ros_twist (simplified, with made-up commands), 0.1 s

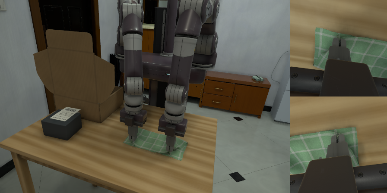R 393 -7 35, -1 -1 -100, 0 -100 1, 2. L 396 150 36, 1 -1 -100, 0 -100 1, 2. Base. Camera 998 258 510, -86 -31 -41, -36 93 4

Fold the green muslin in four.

right_twist: {linear: {x: 0.001, y: -0.028, z: -0.001}, angular: {x: 0.00, y: 0.00, z: 0.00}}
right_gripper: {position: 0.004}
left_twist: {linear: {x: 0.002, y: 0.031, z: -0.001}, angular: {x: 0.04, y: -0.01, z: 0.00}}
left_gripper: {position: 0.004}
cmd_vel: {linear: {x: 0.000, y: 0.000}, angular: {z: 0.00}}
